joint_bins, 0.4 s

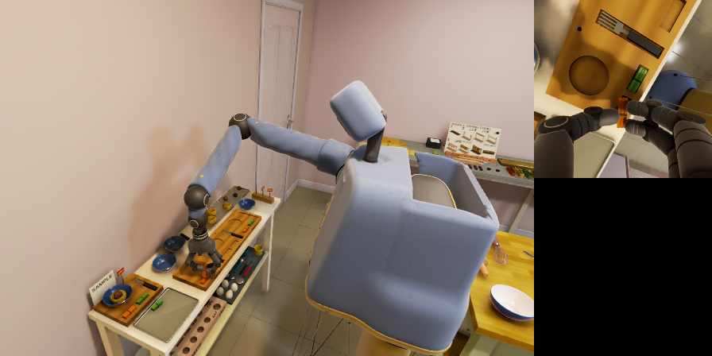R joints 98 13 -113 111 -68 3 -16, 611 57 69, -5 -1 -100, -93 -37 5, 8, tips 0 -17 159, 15 14 160, -15 14 160. Torso joints 777. Base. Camera 75 838 994, 30 -84 -46, -93 -36 5

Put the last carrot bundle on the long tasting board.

127 170 122 150 128 117 158 0 128 128 128 128 128 128 128 128 128 134 128 128 128
